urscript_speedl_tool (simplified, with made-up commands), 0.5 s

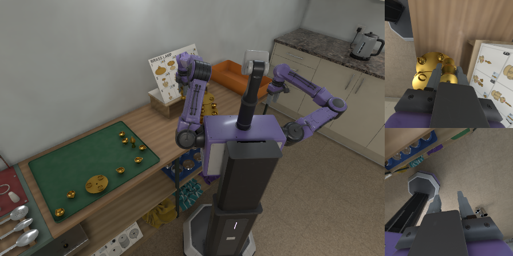R 527 804 1169, 0 100 0, 88 0 48, 42. L -27 777 1203, -1 100 -1, -62 0 79, 35. Base. Camera 1832, 3 67 74, 100 -4 0

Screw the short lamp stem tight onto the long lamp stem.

right: speedl(in_tool([0.000, 0.000, 0.000, 0.00, 0.00, 0.00]), a=5)
right: rq_move(141)
left: speedl(in_tool([-0.184, -0.059, -0.003, 0.00, 0.00, 0.29]), a=5)
left: rq_move(180)
set_base([0.000, 0.000, 0.000])
